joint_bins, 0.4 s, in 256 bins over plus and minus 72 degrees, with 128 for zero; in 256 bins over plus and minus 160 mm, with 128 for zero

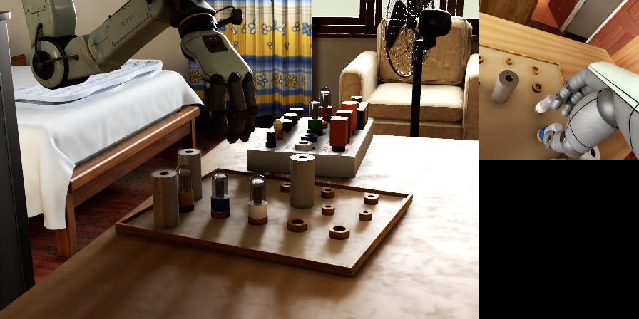R joints 14 4 119 -17 -89 25, 545 -161 150, 0 0 -100, 72 -70 0, 36, tips 20 29 149, 31 84 150, 8 84 150, -13 48 80. Torso joints 737. Camera 911 -1252 433, -29 91 -28, 95 30 -2

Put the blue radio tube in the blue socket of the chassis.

134 129 121 124 131 135 81 128 128 128 128 128 128 128 128 128 128 128 128 128
